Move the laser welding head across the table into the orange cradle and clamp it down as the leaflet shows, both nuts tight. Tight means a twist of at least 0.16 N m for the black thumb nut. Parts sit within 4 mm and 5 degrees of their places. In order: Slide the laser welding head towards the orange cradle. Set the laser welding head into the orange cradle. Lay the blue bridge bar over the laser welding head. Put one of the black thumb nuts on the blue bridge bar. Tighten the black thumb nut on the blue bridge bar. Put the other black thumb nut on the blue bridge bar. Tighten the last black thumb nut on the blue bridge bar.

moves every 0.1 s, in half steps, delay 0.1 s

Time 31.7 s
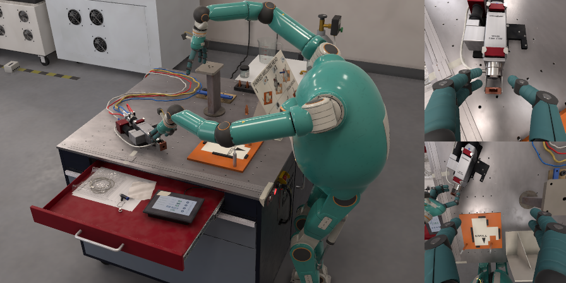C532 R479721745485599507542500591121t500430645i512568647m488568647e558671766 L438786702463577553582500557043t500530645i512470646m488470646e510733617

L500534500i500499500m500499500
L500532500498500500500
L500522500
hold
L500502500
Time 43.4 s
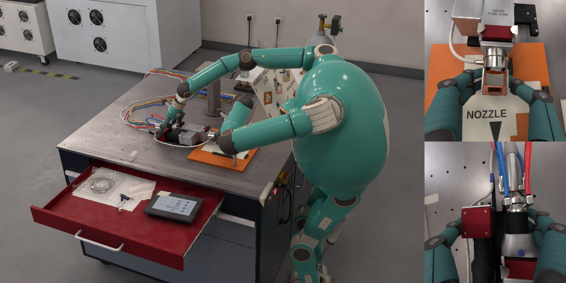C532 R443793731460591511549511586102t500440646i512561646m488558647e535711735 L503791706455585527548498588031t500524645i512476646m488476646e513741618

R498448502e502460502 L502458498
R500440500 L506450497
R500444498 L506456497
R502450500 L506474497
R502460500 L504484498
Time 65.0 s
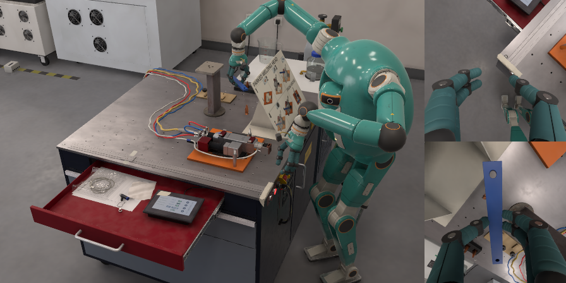C532 R528760781501600501405501467018t500482645i512517646m488517646e582682830 L560768616463592490473500596047t500533646i512468646m488469646e639713574

R480488396498540500500e438480434
R482492395500538500500e442478428
R484496395500536500500e445482426
R486500395500534500500e449486421
R490506394500532500500
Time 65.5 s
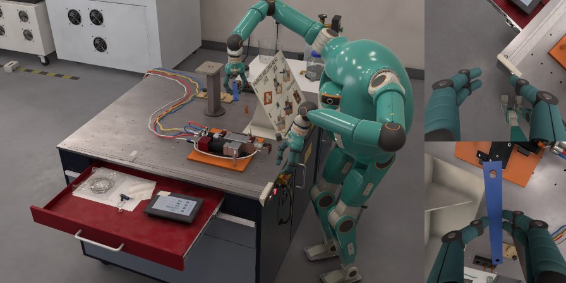C532 R522758752501600500400501503018t500482645i512517646m488517646e566677811 L560768616463593490473500596047t500533646i512468646m488469646e639713574

R492506394498528502500
R496516396500524500500
R497520398500522500500
R499524398500518502500e472506409
R503526399500514502500e478508408
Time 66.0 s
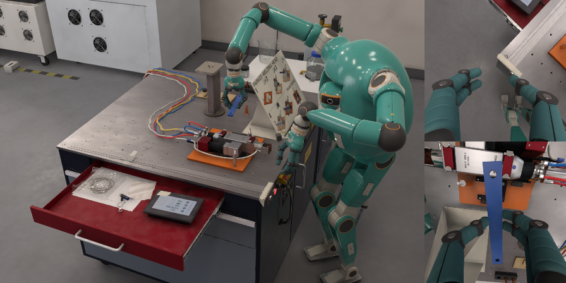C532 R520762723500600501404500527018t500482645i512517646m488517646e554677787 L560768616463592490473500596047t500533646i512468646m488469646e639713574

R505528397498514502500e481514405
R505532399500514502500
R504528407500512502500
R505524415500510502500
R503518433498508502500
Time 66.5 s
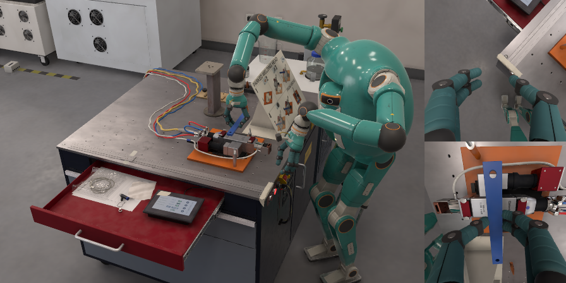C532 R521770697499600501408499539018t500482645i512517646m488517646e549682762 L560768616463592490473500596047t500533646i512468646m488469646e639713574

R503514453498506500500
R501508474
R501504488
R500500498500500502500
hold
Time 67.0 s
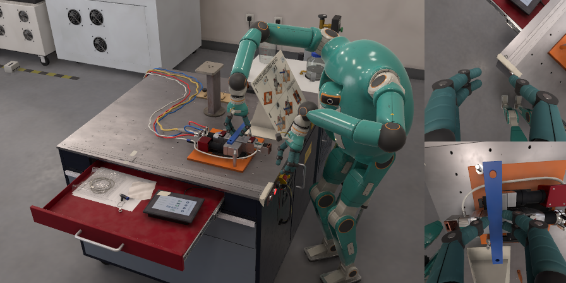C532 R522773687499600501409498542018t500482645i512517646m488517646e549687751 L560768616463592490473500596047t500533646i512468646m488469646e639713574

hold
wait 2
R502500498
R503500494
R505502491502500500500
R507502491
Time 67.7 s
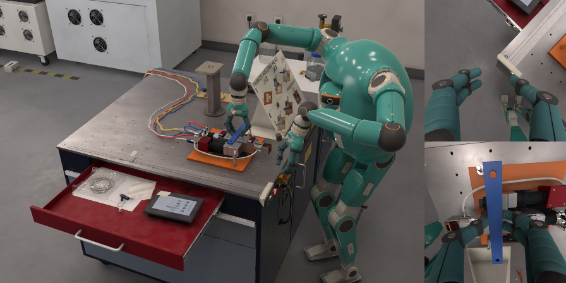C532 R522773687498600501409498542018t500482645i512517646m488517646e549687751 L560768616463592490473500596047t500533646i512468646m488469646e639713574

R507502491502500500500
R505500491
R505502491502498500500
R505502491e504498485
R507502491502500500500e504496485
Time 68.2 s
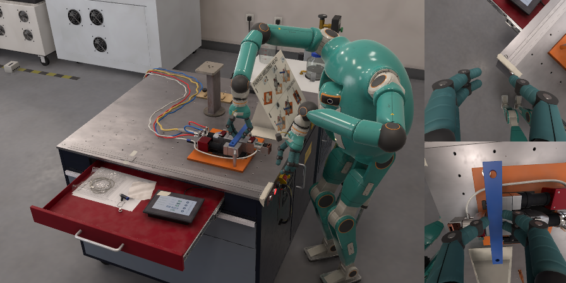C532 R524774684498600503409497541018t500482645i512517646m488517646e549687748 L560768616463592490473500596047t500533646i512468646m488469646e639713574

R505500491
R505506491502500500500
R505504491
R504508496
R502508498
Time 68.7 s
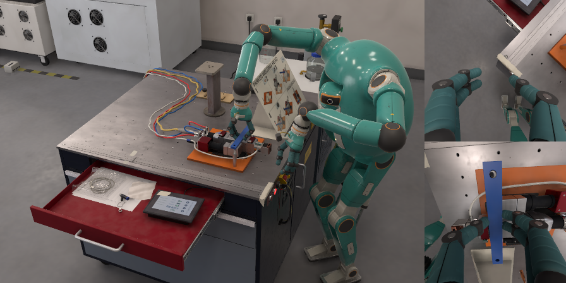C532 R525775682498600504409497541018t500482645i512517646m488517646e550688744 L560768616463592490473500596047t500533646i512468646m488469646e639713574

R502510498
R500510500
R500510500
R500510500
R500510500
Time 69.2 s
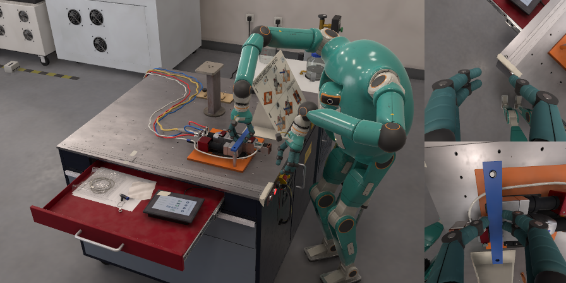C532 R525778682498600504409497541018t500482645i512517646m488517646e550689744 L560768616463592490473500596047t500533646i512468646m488469646e639713574

R500510500
R500510500
R500510500
R500510500
R500510500
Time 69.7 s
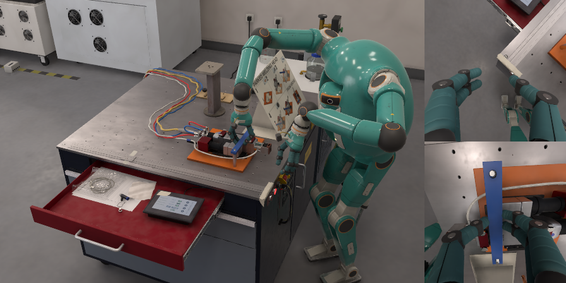C532 R525781682498600504409497541018t500482645i512517646m488517646e550691743 L560768616463592490473500596047t500533646i512468646m488469646e639713574

R500508500
hold
Rt500522490m500481491
hold
hold
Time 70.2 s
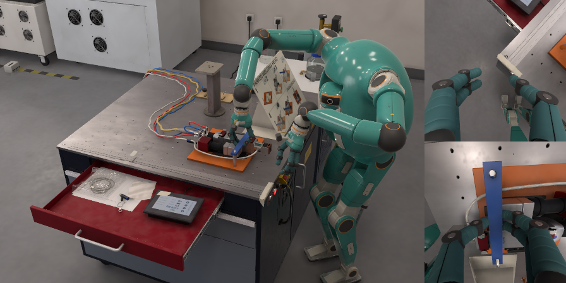C532 R525783682498600504409497541018t500482645i512517646m488517646e549692743 L560768616463592490473500596047t500533646i512468646m488469646e639713574

Rt500511496i500491497m500490497
Rt500501500i500500501m500500501
Rt500499500i500502500m500502500
Rt500498500i500503500m500503500
Rt500497499i500503499m500503499
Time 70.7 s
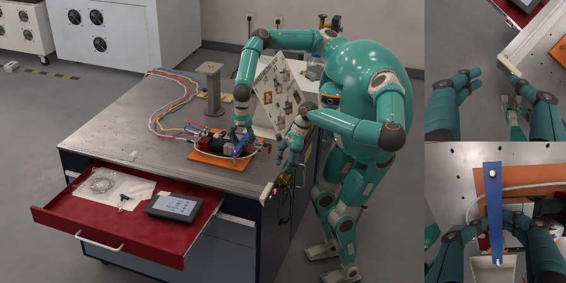C532 R525782682498600504409497541022t500480645i512519647m488519647e550692743 L560768616463592490473500596047t500533646i512468646m488469646e639713574

Rt500492500i500508500m500508500
Rt500492500i500507500
hold
hold
hold
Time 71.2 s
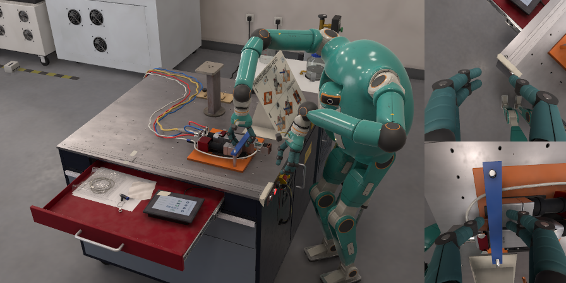C532 R525782682498600504409497541039t500472645i512527646m488527647e550692743 L560768616463592490473500596047t500533646i512468646m488469646e639713574

R500490500
R500474500498500498500
R500456504496500498500t500499500i500501500m500501500
R499446510494500497500e501464526
R495444527494496497500
R494448551498488498500
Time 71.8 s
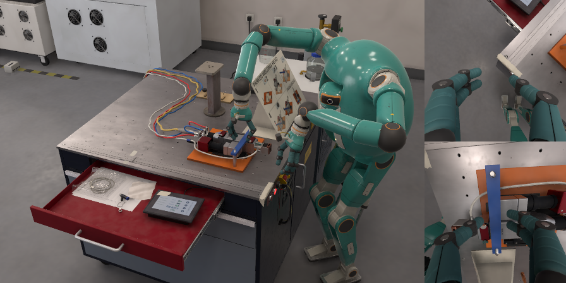C532 R525774683499600501409499541040t500471645i512528646m488528647e550687747 L560768616463592490473500596047t500533646i512468646m488469646e639713574

R492448573500482500500
R489450586500478500500
R488452590500476500500e510468585
R488452590500476500500e515468583
R490452590500474500500
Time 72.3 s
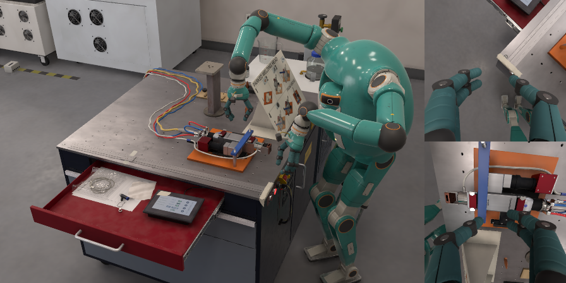C532 R523760702500600499403500525041t500471645i512528646m488528647e550678768 L560768616463592490473500596047t500533646i512468646m488469646e639713574

R490460592502472500500
R492460593500470500500
R497464597500468500500
R501474599502466500500e533494583
R503482600502466500500e537496576
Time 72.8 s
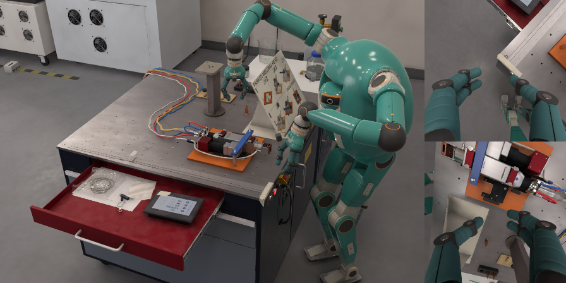C532 R521749727500600499400500498041t500471645i512528646m488528647e557674792 L560768616463592490473500596047t500533646i512468646m488469646e639713574

R505488600502466500500
R507492602500464500500
R511502603500462500500
R513504601500462502500
R517510599502462500500
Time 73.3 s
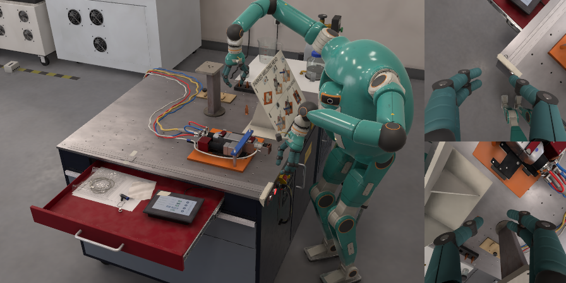C532 R523746755500600499406500465041t500471645i512528646m488528647e568676814 L560768616463592490473500596047t500533646i512468646m488469646e639713574

R517514599502462500500
R519518599500462500500
R519520599500462500500
R521522596500462502500
R521524596500462502500
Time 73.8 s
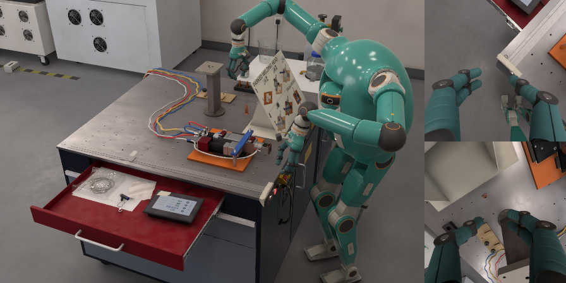C532 R528750782500600499424500435041t500471645i512528646m488528647e584682831 L560768616463592490473500596047t500533646i512468646m488469646e639713574

R521528596502462500500
R519530597502462500500
R513530595500464502500
R509530596500464502500
R503534596502464502500e530512513
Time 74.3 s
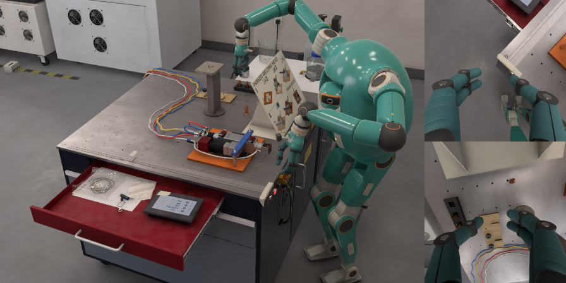C532 R533757808500600499451499413041t500471645i512528646m488528647e600686840 L560768616463592490473500596047t500533646i512468646m488469646e639713574

R494538593502466502500e517514508
R479540587500468500500
R462544579500470500500
R440544557502470502500
R419542531502472502500
